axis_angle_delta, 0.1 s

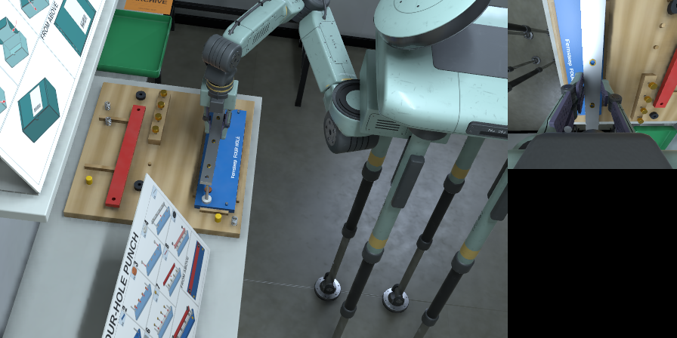R 556 4 963, 0 0 -100, 100 -1 0, 28. Base. Camera 483 1234 2311, -2 -64 -77, -99 -9 10

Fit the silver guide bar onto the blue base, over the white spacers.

position: 0.1 0.0 -0.2; rotation: 0.00 0.00 1.00 1.2; gripper: 1.6
base: 0.0 0.0 0.0
